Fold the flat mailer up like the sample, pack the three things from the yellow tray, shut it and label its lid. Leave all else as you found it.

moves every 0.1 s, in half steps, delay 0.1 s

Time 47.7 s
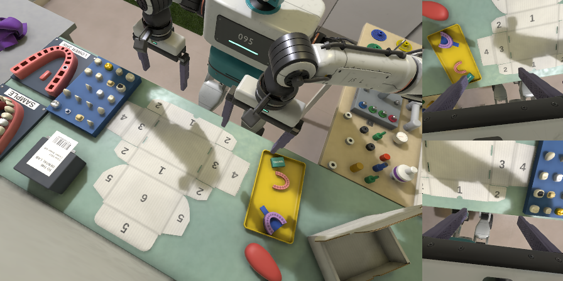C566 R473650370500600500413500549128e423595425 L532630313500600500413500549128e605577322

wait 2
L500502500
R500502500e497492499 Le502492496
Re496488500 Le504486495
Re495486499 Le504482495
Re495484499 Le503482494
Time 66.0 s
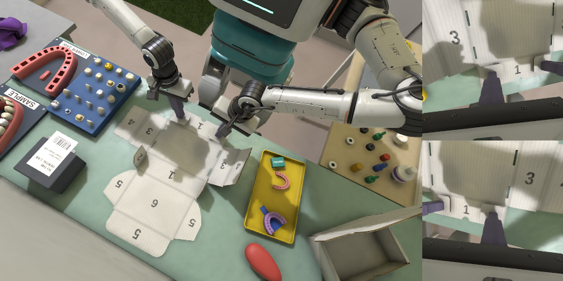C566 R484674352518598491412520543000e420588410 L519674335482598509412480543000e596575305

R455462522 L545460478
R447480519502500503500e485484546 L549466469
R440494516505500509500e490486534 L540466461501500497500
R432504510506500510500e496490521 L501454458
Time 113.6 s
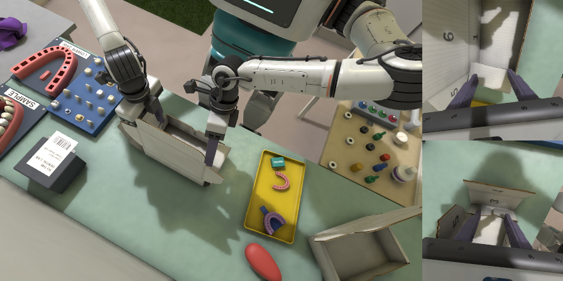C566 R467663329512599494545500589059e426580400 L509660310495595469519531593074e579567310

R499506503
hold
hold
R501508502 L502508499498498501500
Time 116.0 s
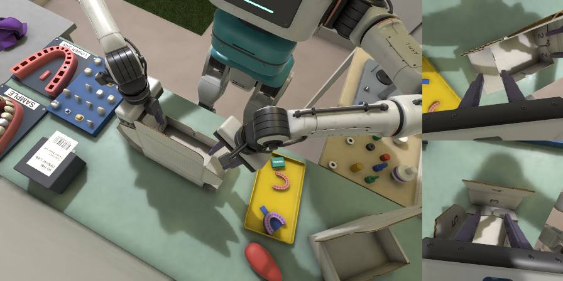C566 R467664329511599494547501588058e427580399 L515656305473596511423472558045e606577305

L503538494519478512500e532534500
L494552497515484514500
L485538502508490509500
L474522511503498505500
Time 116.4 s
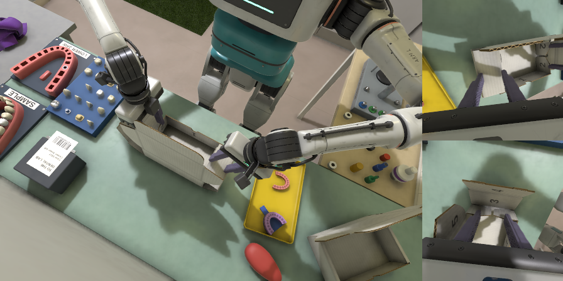C566 R467664329511599494547501588058e427580399 L516662304464592516419461544046e612583305

L465518516
L462518518502502503500
L469524514498502497500
L478532510494500490500
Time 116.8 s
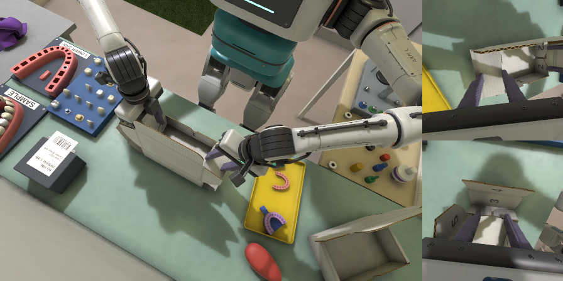C566 R467664329511599493547501588058e426580399 L513662306468594515417465544047e606581305

L482536508491500484500
L483540507492502482500
L483550507490502478500
L485562506487500478523
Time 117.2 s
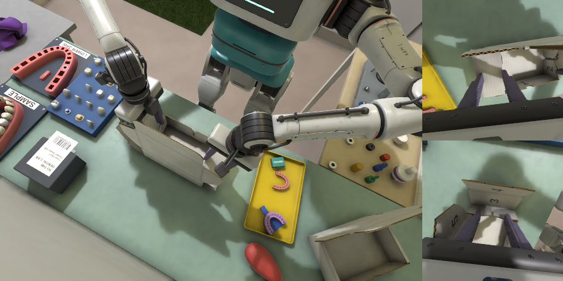C566 R467664329511599493548501588058e426580399 L513662306485599506413483546047e595577305

L494572501486500476500e424504505
R495506496502500499500 L494506494504500502500e509502499
hold
hold
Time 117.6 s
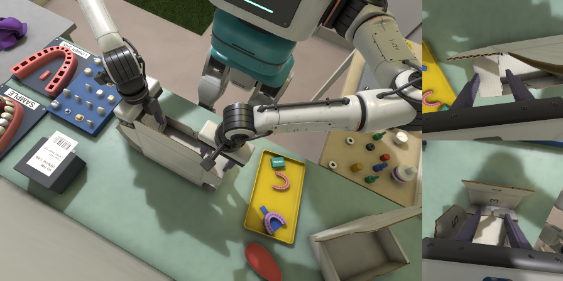C566 R466663329512599494548500588059e426580400 L512663305489599506412488546070e592576305

L498500504497502502477
R502508499 L500498500498500501500
hold
R502508499
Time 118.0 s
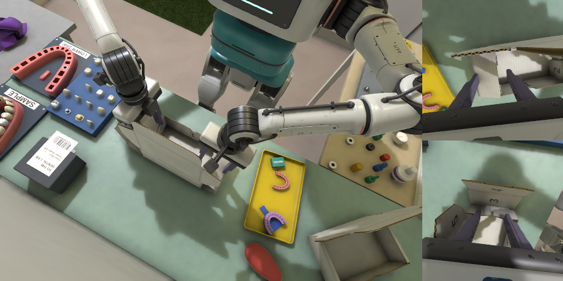C566 R466663329511599494548500588059e427580399 L512662305488599505412488546070e593576305

R499508503 L498502501
hold
L498502501501500502460
L500488500507500512500
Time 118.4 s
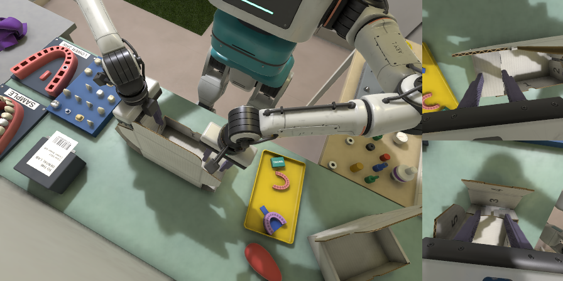C566 R466663329511599494548500588059e426580399 L512662305488599505412487547027e593576305

L500470500514500524500
L510464497515500530500
L518464494516500532540
L522466494518502531540
